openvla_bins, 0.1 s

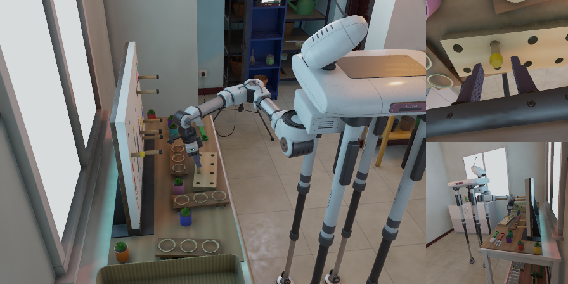R -65 85 1708, 26 79 56, -12 -55 83, 42. Base. Camera 1116, 0 -83 -55

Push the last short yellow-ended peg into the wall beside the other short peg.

129 132 130 128 127 127 98 128 128 128
